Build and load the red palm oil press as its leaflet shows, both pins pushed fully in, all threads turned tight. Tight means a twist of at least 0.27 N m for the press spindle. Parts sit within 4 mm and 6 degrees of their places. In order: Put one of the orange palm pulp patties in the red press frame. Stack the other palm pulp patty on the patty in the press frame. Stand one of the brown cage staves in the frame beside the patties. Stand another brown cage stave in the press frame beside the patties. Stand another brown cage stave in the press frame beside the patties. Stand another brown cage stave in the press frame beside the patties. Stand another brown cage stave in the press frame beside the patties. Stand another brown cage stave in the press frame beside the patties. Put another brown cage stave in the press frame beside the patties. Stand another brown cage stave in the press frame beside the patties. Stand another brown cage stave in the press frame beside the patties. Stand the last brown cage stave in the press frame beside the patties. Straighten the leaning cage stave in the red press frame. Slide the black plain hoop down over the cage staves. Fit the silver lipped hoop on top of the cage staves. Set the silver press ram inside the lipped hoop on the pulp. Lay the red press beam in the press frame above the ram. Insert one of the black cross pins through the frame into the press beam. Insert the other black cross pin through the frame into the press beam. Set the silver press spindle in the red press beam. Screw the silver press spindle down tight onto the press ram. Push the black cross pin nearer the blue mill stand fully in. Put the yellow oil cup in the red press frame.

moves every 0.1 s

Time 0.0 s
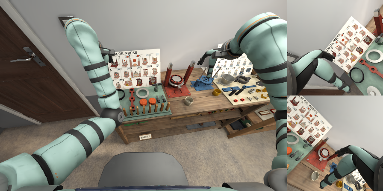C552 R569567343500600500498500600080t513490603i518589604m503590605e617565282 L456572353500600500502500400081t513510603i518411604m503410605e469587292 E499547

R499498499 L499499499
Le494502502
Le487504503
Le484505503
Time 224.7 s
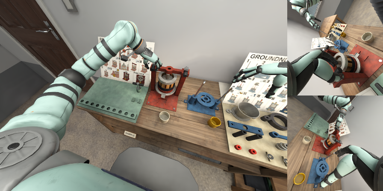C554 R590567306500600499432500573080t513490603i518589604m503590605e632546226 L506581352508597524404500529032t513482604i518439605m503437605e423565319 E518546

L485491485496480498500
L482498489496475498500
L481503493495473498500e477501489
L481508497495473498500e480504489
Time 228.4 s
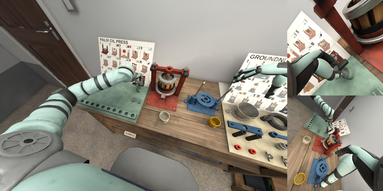C554 R591567306500600499432500573080t513490603i518589604m503590605e633546226 L485618360500600500470500404013t513475605i518449606m503449606e410581306 E518546

Lt500495499i500504499m500502499
Lt501485495i499509496m500505497
Lt502475490i499514493m500507496
L499497499t503474488i499516492m500509495
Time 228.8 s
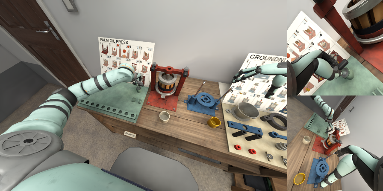C554 R591567306500600499432500573080t513490603i518589604m503590605e633546226 L485618360500600500470500405010t513473604i518451605m503450605e410581306 E518546

L500488499t503474489i499517493m501510496
L500477499
L500471498
L501468497
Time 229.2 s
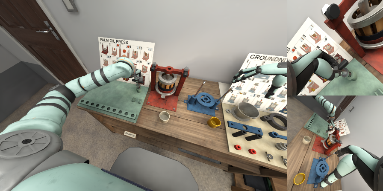C554 R591567306500600499432500573080t513490603i518589604m503590605e633546226 L485609359500600500470500405010t513473604i518451605m504450606e409577308 E518546

L506463492
L511458487
L516456483
L519457481
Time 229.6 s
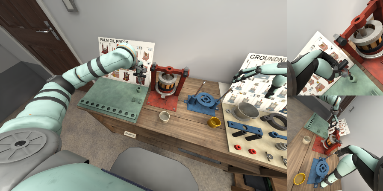C554 R591567306500600499432500573080t513490603i518589604m503590605e633546226 L490593355501600500470501404010t513473604i518451605m504450606e412568314 E518546

L523459480
L527461481
L531464485
L535467490
